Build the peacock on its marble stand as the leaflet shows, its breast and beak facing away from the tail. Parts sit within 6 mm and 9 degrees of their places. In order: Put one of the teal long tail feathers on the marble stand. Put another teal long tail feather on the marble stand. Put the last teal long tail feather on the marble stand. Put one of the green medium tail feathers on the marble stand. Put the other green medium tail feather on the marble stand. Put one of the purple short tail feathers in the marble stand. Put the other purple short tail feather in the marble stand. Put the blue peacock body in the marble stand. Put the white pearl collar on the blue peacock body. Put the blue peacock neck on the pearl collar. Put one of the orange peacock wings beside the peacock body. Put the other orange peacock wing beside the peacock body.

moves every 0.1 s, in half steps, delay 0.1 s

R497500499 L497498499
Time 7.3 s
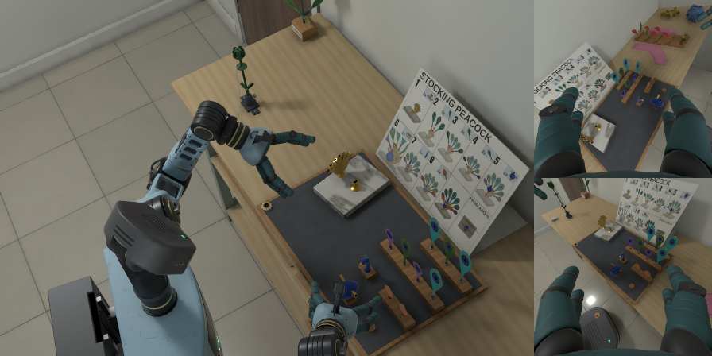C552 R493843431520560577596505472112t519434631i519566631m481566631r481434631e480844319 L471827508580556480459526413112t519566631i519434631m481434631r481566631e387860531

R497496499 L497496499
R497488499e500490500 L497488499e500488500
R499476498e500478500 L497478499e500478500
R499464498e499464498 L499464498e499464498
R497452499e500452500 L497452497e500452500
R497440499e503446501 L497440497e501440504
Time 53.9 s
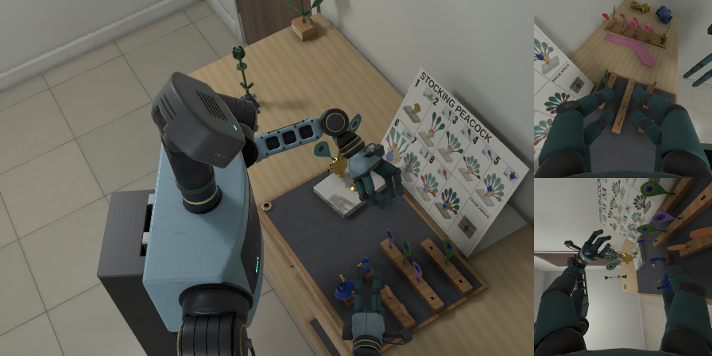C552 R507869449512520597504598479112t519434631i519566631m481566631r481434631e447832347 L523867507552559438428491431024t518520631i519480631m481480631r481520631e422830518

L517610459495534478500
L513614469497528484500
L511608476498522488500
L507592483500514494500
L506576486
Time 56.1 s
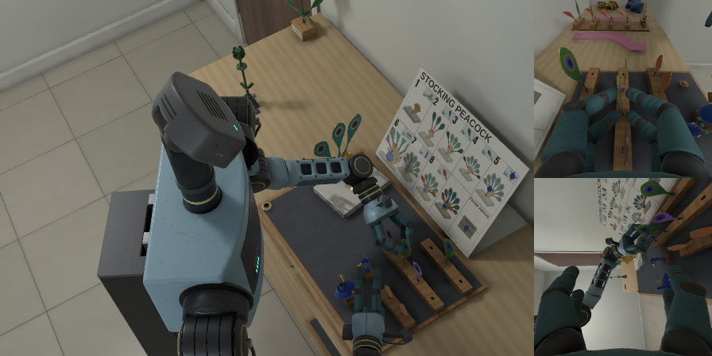C552 R507869449511520597504598479112t519434631i519566631m481566631r481434631e447832347 L528900497543551425414500450006t518510631i519488631m481489631r481511631e442835514

Lt500495500i500504500m500505500r500495500
Lt500496500i500504500m500505500r500495500
Li500504500r500496500
Lt500498499i500503499m500503499r500497499
Lt500494497i500509496m500509495r500491495
Lt500490495i500514493m500515492r500485492
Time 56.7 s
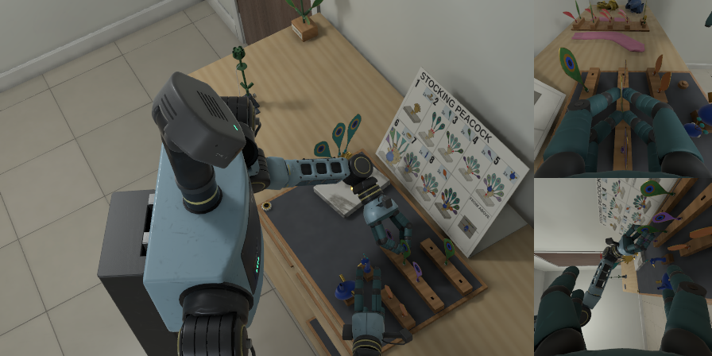C552 R507869449511520597504598479112t519434631i519566631m481566631r481434631e447832347 L528900497543550425414500450000t518506631i519491631m481493632r481507632e442835514

L497494499t500490494i500515492m500516491r500484491
L497484499t500490495i500515493
L497468499
L497452499i500515493
L489442499502506499500
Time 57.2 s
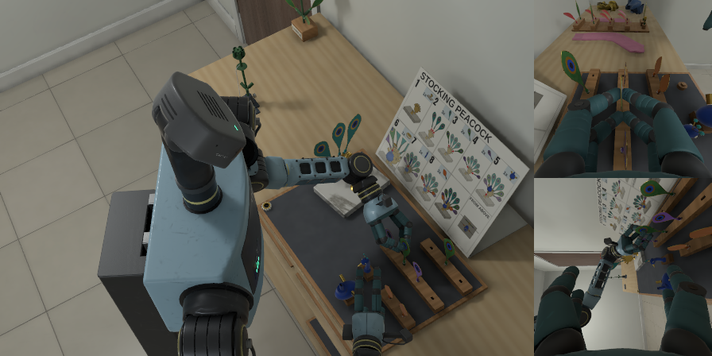C552 R507869449511520597504598479112t519434631i519566631m481566631r481434631e447832347 L528897497544551426414500450000t518504630i519492631m481495631r481505631e439834514

L475436501506512498500
L460438506510520497500
L447442510513528496500
L439450513515536495500
L436460516517542495500
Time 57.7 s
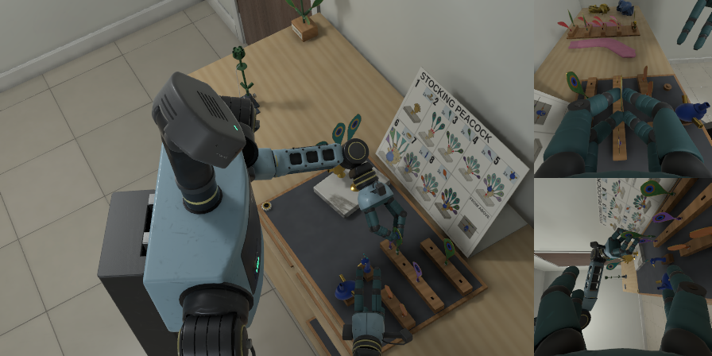C552 R507869449511520597504598479112t519434631i519566631m481566631r481434631e447832347 L521885498536555424408505460000t518504630i519492631m481495631r481505631e431831520

L435468520517544495500
L434476525516546497500
L432480530516546497500
L431484534516544497500
L428486539518544498500
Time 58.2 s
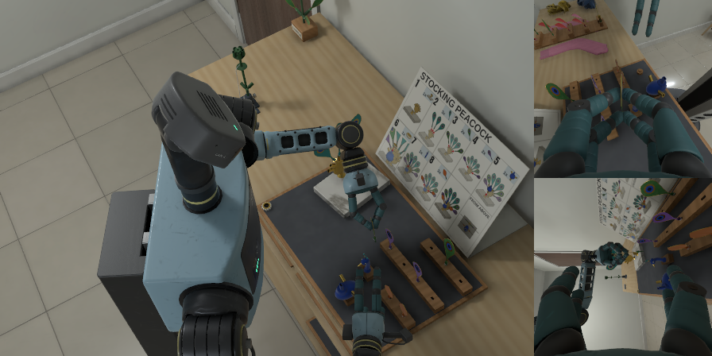C552 R507869449511520597504598479112t519434631i519566631m481566631r481434631e447832347 L508879503514564424401511491000t518504630i519492631m481495631r481505631e427826529

L428490544518544498500
L428492546520544498500
L430496551522542497500
L431496555524540497500
L434496558526540496500
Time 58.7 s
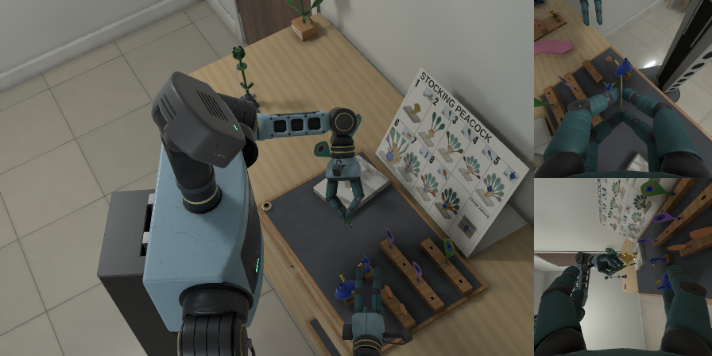C552 R507869449511520597504598479112t519434631i519566631m481566631r481434631e447832347 L493878513494574433403512523000t518504630i519492631m481495631r481505631e423818537

L438498562527538494500
L443498564529538493500
L446498567529536491500
L452496567529536491500
L459496570530536488500
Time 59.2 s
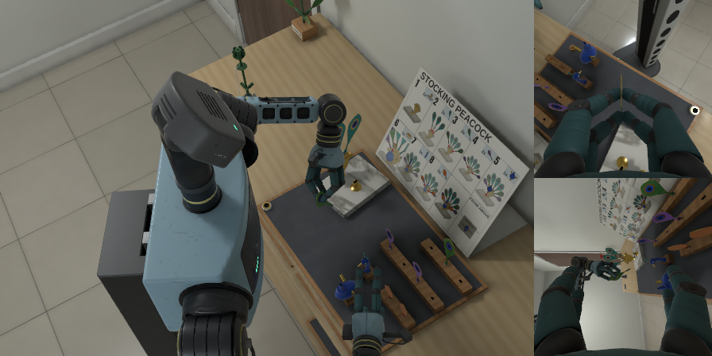C552 R507869449511520597504598479112t519434631i519566631m481566631r481434631e447832347 L481878528483586452414510550000t518504630i519492631m481495631r481505631e417809543

L465496570530536488500
L472496570528536489500
L479494572527534492500
L487496571523532493500
L495498571519528494500
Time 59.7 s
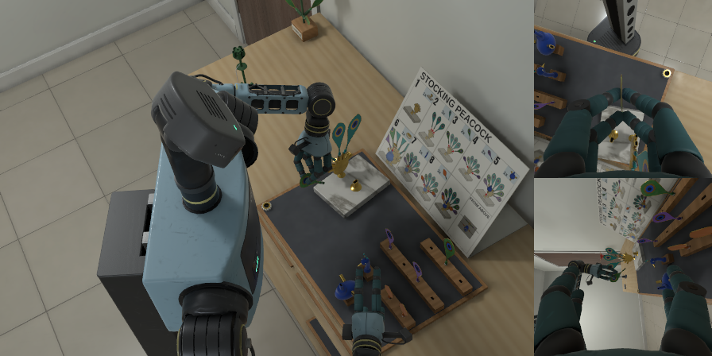C552 R506869449511520597504598479112t519434631i519566631m481566631r481434631e447832347 L475877543481595475430505571000t518504630i519492631m481495631r481505631e413802545

L505504561515522495500
L511510547512514498500
L512510530
hold
L503502503
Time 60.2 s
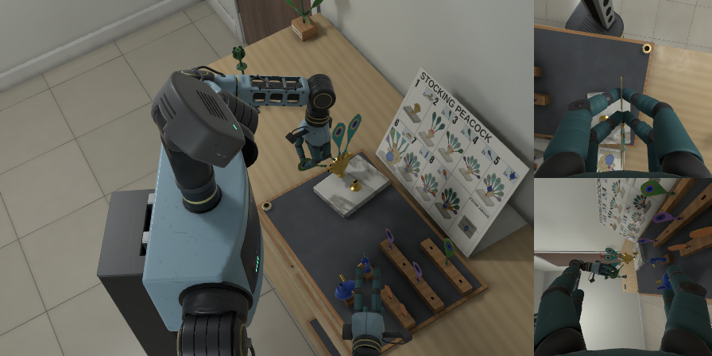C552 R507869449512520597504598479112t519434631i519566631m481566631r481434631e447832347 L476879555480597486439499579000t518504630i519492631m481496630r481504630e416801548

hold
Lt500491496i500516492m500514493
hold
hold
hold
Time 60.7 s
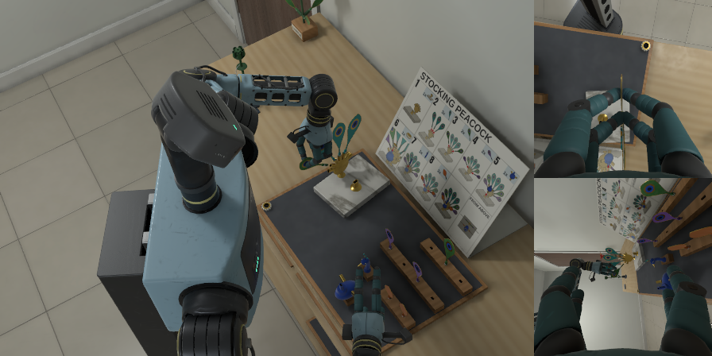C552 R506869449512520597504598479112t519434631i519566631m481566631r481434631e447832347 L476879555481597486439499579000t518505631i519492630m481495630r481506630e416801548

hold
L499498496
hold
hold
hold
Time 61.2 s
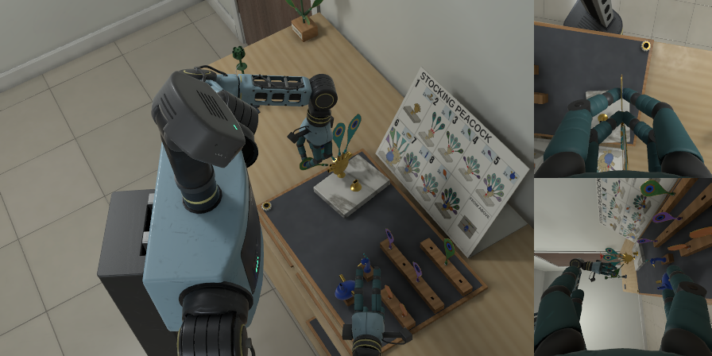C552 R507869449511520597504598479112t519434631i519566631m481566631r481434631e447832347 L477879555481597486439499579000t518505631i519492630m481495631r481504630e416801548

hold
hold
hold
hold
L499500498499500498500
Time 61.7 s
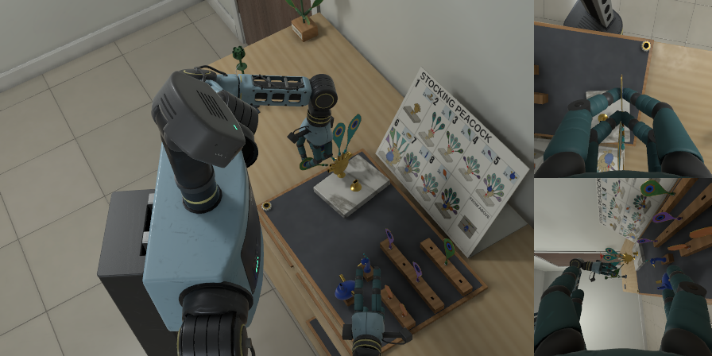C552 R507869449511520597504598479112t519434631i519566631m481566631r481434631e447832347 L477879555481597486439499579000t518505631i519492630m481494631r481502629e416801548

L502504499
L504506501
L505506503
L505504503
L505506503
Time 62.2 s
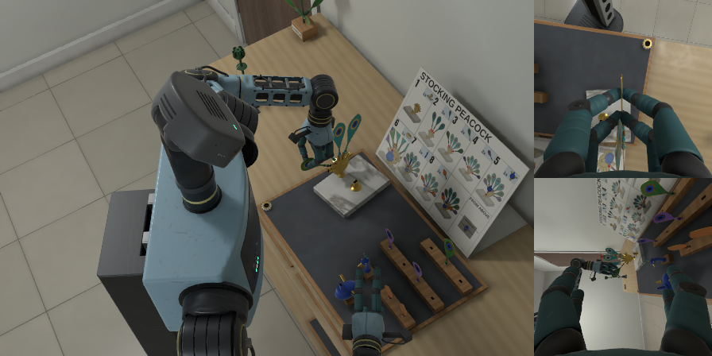C552 R507869449512520597504598479112t519434631i519566631m481566631r481434631e447832347 L478880555481597486439500579000t518505631i519492630m481494631r481502629e417801548

L505506503
L505506503
L506506505
L506508506
L508510506
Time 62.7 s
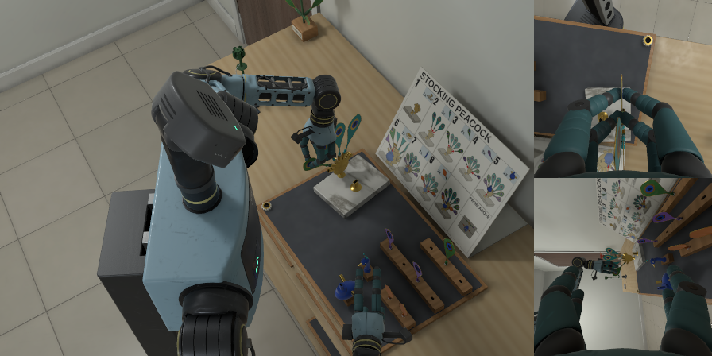C552 R507869449512520597504598479112t519434631i519566631m481566631r481434631e447832347 L479882557481597486439500579000t518505631i519492630m481493631r481502629e419802549

L508510506
L506508505
L504504501
L500502500
L499500498
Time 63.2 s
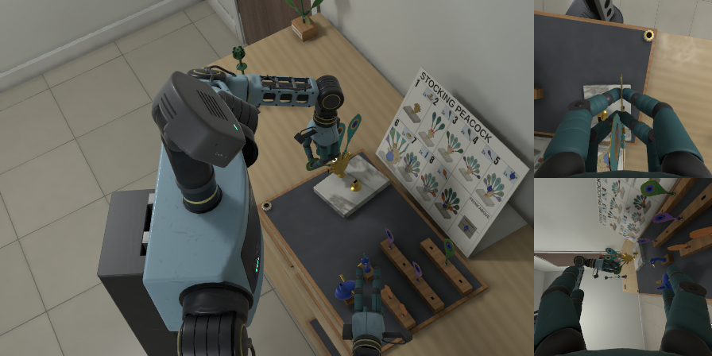C552 R507869449511520597504598479112t519434631i519566631m481566631r481434631e447832347 L481884558481597486439500579000t518505631i519492630m481493632r481502629e421803549

hold
hold
Lt500495498i500508496m500509496r500494497
Lt499500500i500499500m500501500r500500499
Lt500502500i500498500m500498500r500502500
Lt500504500i500496500m500496500r500504500
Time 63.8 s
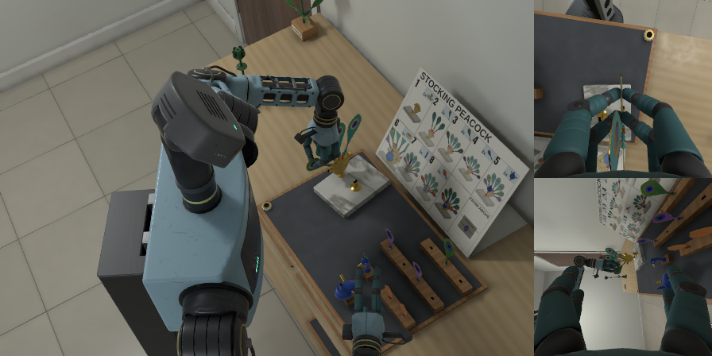C552 R507869449512520597504598479112t519434631i519566631m481566631r481434631e447832347 L481884558481597486439500579000t518506631i519490631m481491632r481504629e421803549

Lt500512500i500490500m500490499r500511501
Lt500515500i500487500m500489499r500513502
Lt500511500i500492500m500492499r500512502
Lr500508501
hold
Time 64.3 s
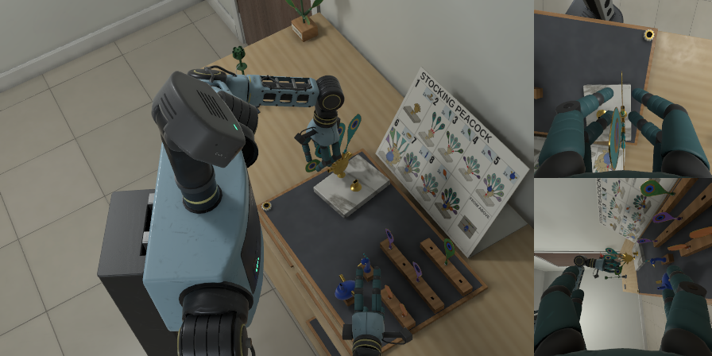C552 R507869449511520597504598479112t519434631i519566631m481566631r481434631e447832347 L481884558481597486439500579024t518520631i519480631m481480631r481517631e421803549

hold
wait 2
L499488498
L500474500
L503452503498500501500
L508432504498498501500
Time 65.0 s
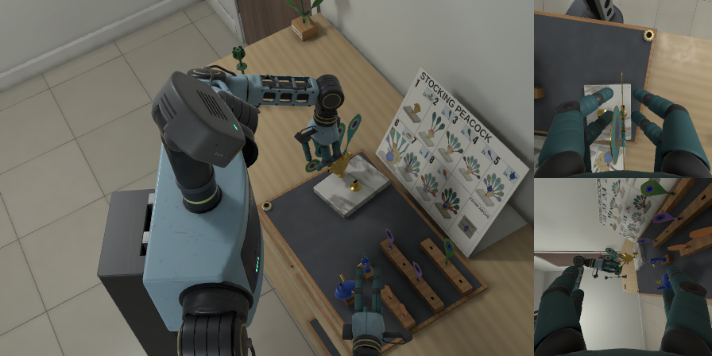C552 R507869449511520597504598479112t519434631i519566631m481566631r481434631e447832347 L481881558481597486439500579024t518520631i519480631m481480631r481520631e421802550

L513410502496494499500
L518394498492484500500
L527394494487474498500
L534412487480466498500
L538436482477462495500
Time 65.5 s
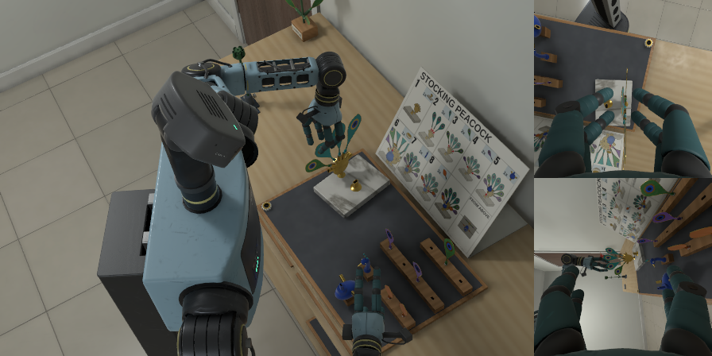C552 R507869449511520597504598479112t519434631i519566631m481566631r481434631e447832347 L485863558484596479432504573024t518520631i519480631m481480631r481520631e421800551

L541460477477458493500
L545478471478456490500
L550492465479456488500
L554504460482456489500
L559514454482456489500
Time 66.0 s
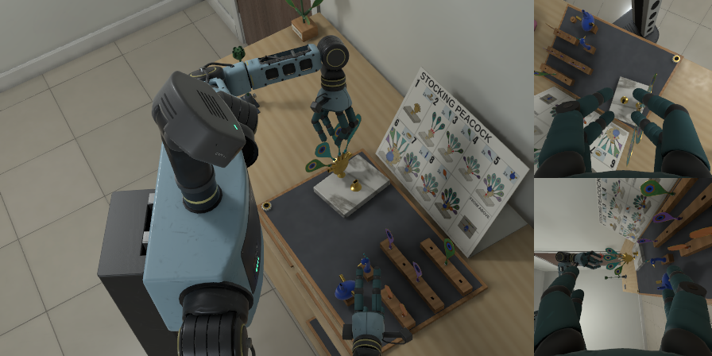C552 R507869449512520597504598479112t519434631i519566631m481566631r481434631e447832347 L495856552499592461414519548024t518520631i519480631m481480631r481520631e423805549

L565522448481454493500
L572530444480454496500
L579538437479456500500
L582544434478456503500
L585548429475458506500
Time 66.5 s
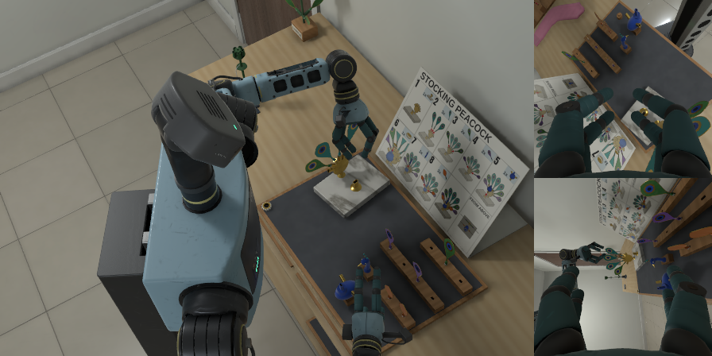C552 R507869449512520597504598479112t519434631i519566631m481566631r481434631e447832347 L510862541515586451404525515024t518520631i519480631m481480631r481520631e430812545

L584552427473460508500
L583552424472462511500
L581554424470464512500
L580552422468464512500
L578552421468464510500
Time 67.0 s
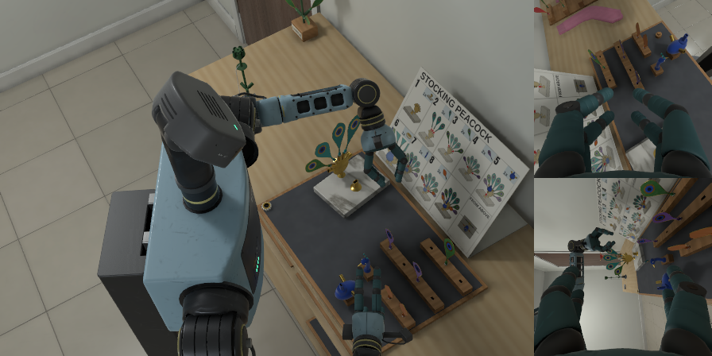C552 R507869449512520597504598479112t519434631i519566631m481566631r481434631e447832347 L527873526523576440403517483024t518520631i519480631m481480631r481520631e443822538

L577554417469464510500
L577556411471466507500
L578556406475468506500
L574556403478470505500
L568552409486476502500
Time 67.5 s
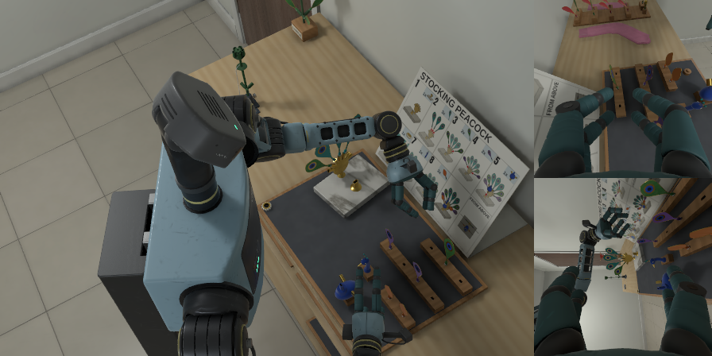C552 R507869449512520597504598479112t519434631i519566631m481566631r481434631e447832347 L544884508534564431409503458024t518520631i519480631m481480631r481520631e455829525

L556550417492484502500
L540546435498492501500
L525542454
L514532471
hold
